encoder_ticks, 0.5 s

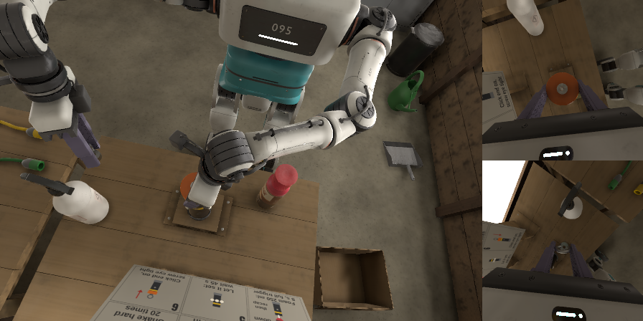R joints 113 56 -93 85 100 -96 -87, 530 -339 324, 19 9 -98, -87 -44 -21, 37. L joints 90 -9 -72 48 87 -92 139, 529 -119 232, -3 -25 -97, -99 13 0, 74. Torso joints 344. Base. Camera 712 -51 845, -42 4 -91, -18 97 13
3335,2686,995,3012,3191,959,1058,37,3073,1950,1234,2596,3041,996,3631,74,344,0,0,2048

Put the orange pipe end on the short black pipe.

3337,2686,995,3010,3192,957,1057,0,3032,2021,1257,2680,3062,1044,3635,64,343,0,0,2048
